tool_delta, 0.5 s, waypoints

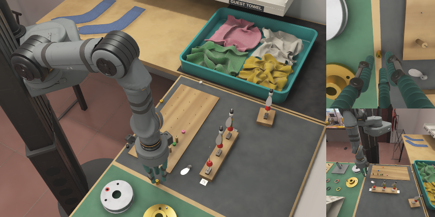R -111 1056 618, 1 100 0, -16 0 99, 26. Base. Camera 1908, -7 75 66, 100 9 0

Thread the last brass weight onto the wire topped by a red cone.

R507501536500500501500
